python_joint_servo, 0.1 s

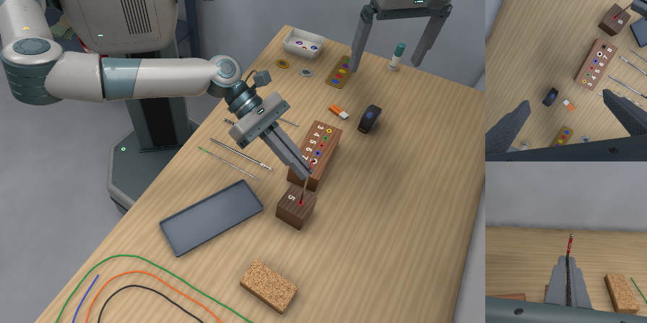R joints 98 -15 -100 84 -146 56 -96, 644 385 182, 68 58 -45, 65 -76 1, 4. L joints -9 119 18 92 119 -96 10, 473 583 303, 0 0 -100, 0 -100 0, 128. Torso joints 643. Camera 1047 192 816, -57 9 -82, 14 99 1
right.servo_j([1.710, -0.256, -1.740, 1.465, -2.545, 0.972, -1.668])
right.gripper.move(0.004)
left.servo_j([-0.163, 2.074, 0.317, 1.600, 2.072, -1.671, 0.179])
left.gripper.move(0.128)
torso.move(0.643)

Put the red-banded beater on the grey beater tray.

right.servo_j([1.762, -0.252, -1.709, 1.461, -2.478, 0.974, -1.702])
right.gripper.move(0.000)
